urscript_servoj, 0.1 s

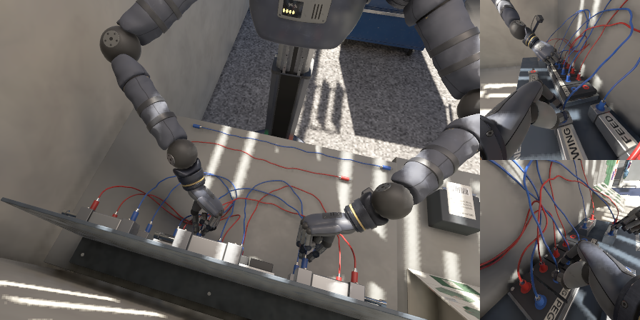R joints 63 40 -93 86 49 -25 -50, 629 -146 117, 76 -16 -63, -5 95 -30, 0, tips 18 38 124, 16 56 126, 7 44 68, -9 40 60, -21 40 55. L joints 56 42 -70 85 95 -29 -97, 642 124 195, 74 -14 -66, 19 98 0, 0, tips 20 -37 124, 16 -54 126, 7 -45 63, -10 -43 56, -22 -42 51. Torso joints 864. Base. Camera 780 11 848, -46 -13 -88, -24 97 -1
servoj([1.1082, 0.6976, -1.6231, 1.5048, 0.8515, -0.4357, -0.8778]) # right
rq_move(255) # right
set_thumb([0.018, 0.038, 0.124]) # right
set_index([0.016, 0.056, 0.126]) # right
set_middle([0.007, 0.044, 0.068]) # right
set_ring([-0.009, 0.040, 0.060]) # right
set_little([-0.021, 0.040, 0.055]) # right
servoj([0.9696, 0.7368, -1.2252, 1.4754, 1.6665, -0.5139, -1.6971]) # left
rq_move(255) # left
set_thumb([0.020, -0.037, 0.124]) # left
set_index([0.016, -0.054, 0.126]) # left
set_middle([0.007, -0.045, 0.063]) # left
set_ring([-0.010, -0.043, 0.056]) # left
set_little([-0.022, -0.042, 0.051]) # left
set_torso([0.864])
set_base([0.000, 0.000, 0.0000])

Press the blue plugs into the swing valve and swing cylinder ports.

servoj([1.1297, 0.6731, -1.6481, 1.4477, 0.9140, -0.4072, -0.9251]) # right
rq_move(254) # right
set_thumb([0.016, 0.046, 0.121]) # right
set_index([0.017, 0.047, 0.123]) # right
set_middle([0.007, 0.044, 0.066]) # right
set_ring([-0.009, 0.040, 0.058]) # right
set_little([-0.021, 0.040, 0.054]) # right
servoj([0.9744, 0.7376, -1.2190, 1.4694, 1.6623, -0.5043, -1.7006]) # left
set_thumb([0.016, -0.045, 0.122]) # left
set_index([0.018, -0.042, 0.122]) # left
set_middle([0.007, -0.044, 0.063]) # left
set_base([0.000, 0.000, 0.0006])
